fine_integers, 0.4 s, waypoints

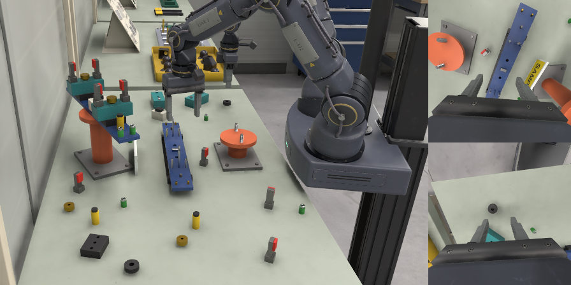R 389 -362 954, 0 0 -100, -23 97 0, 49. L 487 89 1005, -1 0 -100, 87 50 0, 74. Base. Camera 305 1297 1536, 7 -89 -45, -99 -10 4
38866,-36185,95358,3635,-31180,-46,4892,48662,8949,100515,-15663,-27137,-1,7400,0,0,0

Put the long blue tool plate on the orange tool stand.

38596,-38007,89388,4112,-31134,-1,4892,50706,8403,93424,-18673,-25273,58,7400,-4,1,-3
